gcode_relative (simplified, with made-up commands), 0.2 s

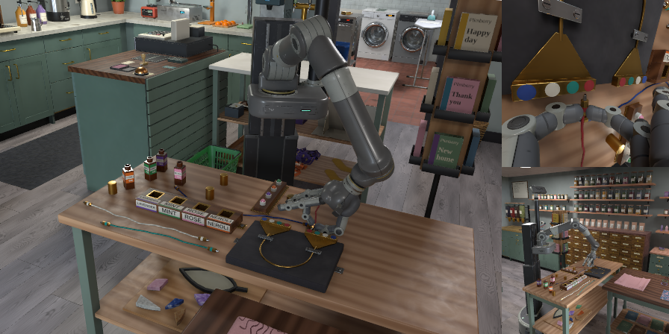R 582 70 35, -21 -48 -85, -34 -78 53, 3, tips 0 -15 159, 30 108 170, 0 11 161, -30 95 176. Base. Camera 1697 -200 746, -90 6 -42, 5 100 5

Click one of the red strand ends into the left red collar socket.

G91 G1 X3.5 Y-2.1 Z0.1 A0.1 B0.5 C-0.5 S0.4
